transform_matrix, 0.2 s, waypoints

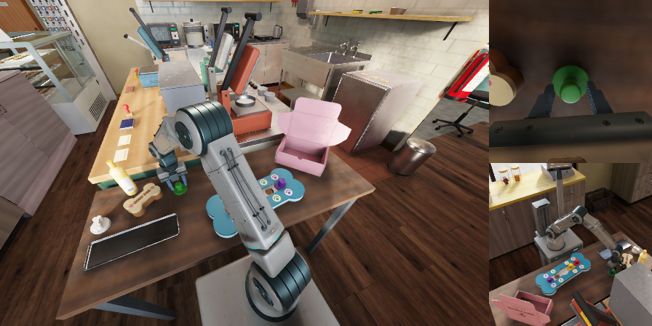R 562 217 33, 0 0 -100, 11 -99 0, 49. Base. Camera 0 118 638, 66 -28 -69, -39 -92 0
matrix: 0.994 0.111 -0.001 0.562 0.111 -0.994 -0.003 0.217 -0.001 0.003 -1.000 0.033; gripper: 0.049
base: 0.000 0.000 0.000

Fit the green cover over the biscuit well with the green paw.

gripper: 0.009
